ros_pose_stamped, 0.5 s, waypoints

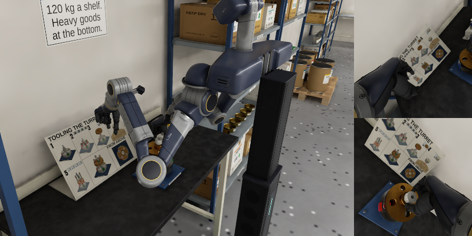R 363 85 192, 0 0 -100, 98 17 0, 21, tips 17 22 125, 16 71 125, 7 45 62, -10 43 56, -22 42 51. L 404 331 341, 0 0 -100, -97 26 0, 24, tips 15 -19 125, 15 -74 125, 6 -43 74, -10 -40 66, -21 -39 60. Base. Camera -391 1029 892, 51 -74 -44, -81 -58 2
right_pose: {position: {x: 0.3628, y: 0.0852, z: 0.1918}, orientation: {x: -0.643, y: -0.766, z: 0.001, w: 0.001}}
right_gripper: {position: 0.0212}
right_thumb: {thumb_x: 0.0173, thumb_y: 0.0221, thumb_z: 0.1249}
right_index: {index_x: 0.0161, index_y: 0.0713, index_z: 0.1252}
right_middle: {middle_x: 0.0066, middle_y: 0.0453, middle_z: 0.0625}
right_ring: {ring_x: -0.0104, ring_y: 0.0433, ring_z: 0.0556}
right_little: {little_x: -0.0221, little_y: 0.0421, little_z: 0.0506}
left_pose: {position: {x: 0.4045, y: 0.3315, z: 0.3415}, orientation: {x: 0.609, y: -0.793, z: 0.000, w: 0.001}}
left_gripper: {position: 0.0242}
left_thumb: {thumb_x: 0.0151, thumb_y: -0.0194, thumb_z: 0.1246}
left_index: {index_x: 0.0151, index_y: -0.0739, index_z: 0.1251}
left_middle: {middle_x: 0.0061, middle_y: -0.0433, middle_z: 0.0742}
left_ring: {ring_x: -0.0100, ring_y: -0.0402, ring_z: 0.0658}
left_little: {little_x: -0.0210, little_y: -0.0392, little_z: 0.0596}
base: {forward: 0.0000, left: 0.0000, turn_left: 0.000}

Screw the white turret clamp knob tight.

right_pose: {position: {x: 0.3630, y: 0.0866, z: 0.1920}, orientation: {x: -0.185, y: -0.983, z: -0.003, w: 0.003}}
right_gripper: {position: 0.0239}
right_thumb: {thumb_x: 0.0157, thumb_y: 0.0191, thumb_z: 0.1249}
right_index: {index_x: 0.0161, index_y: 0.0725, index_z: 0.1253}
right_middle: {middle_x: 0.0066, middle_y: 0.0433, middle_z: 0.0695}
right_ring: {ring_x: -0.0104, ring_y: 0.0413, ring_z: 0.0596}
right_little: {little_x: -0.0221, little_y: 0.0411, little_z: 0.0536}
left_pose: {position: {x: 0.4048, y: 0.3309, z: 0.3411}, orientation: {x: 0.608, y: -0.794, z: 0.001, w: 0.002}}
left_thumb: {thumb_x: 0.0152, thumb_y: -0.0188, thumb_z: 0.1245}
left_index: {index_x: 0.0151, index_y: -0.0736, index_z: 0.1250}
left_middle: {middle_x: 0.0057, middle_y: -0.0437, middle_z: 0.0735}
left_ring: {ring_x: -0.0101, ring_y: -0.0402, ring_z: 0.0659}
left_little: {little_x: -0.0207, little_y: -0.0392, little_z: 0.0597}
base: {forward: 0.0007, left: 0.0000, turn_left: 0.000}
